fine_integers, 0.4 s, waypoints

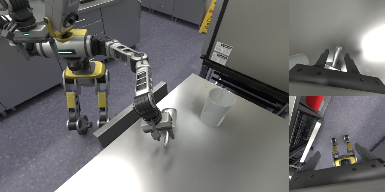R 341 17 1181, 0 0 -100, 0 -100 0, 110. L 588 510 953, 11 42 -90, -13 -89 -43, 50. Camera 930 402 1558, -69 4 -72, 4 100 1
34096,1747,118123,-31405,-24,-19,11000,58755,50955,95256,-26878,2057,-1148,5006

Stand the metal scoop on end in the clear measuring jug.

34096,1749,118124,-31402,-23,-15,11000,58951,51658,93685,-26988,2008,-827,3807
